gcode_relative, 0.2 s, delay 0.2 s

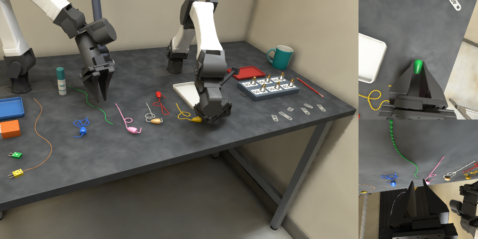R 266 -80 48, 65 15 -75, -21 98 1, 22. L 448 297 38, -7 49 -87, 99 17 2, 19. Camera 1101 -306 582, -69 44 -57, 46 88 12

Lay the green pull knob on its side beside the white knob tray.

T2 G91 G1 X-1.1 Y11.4 Z-12.6 A0.0 B-0.3 C0.0 S17.8
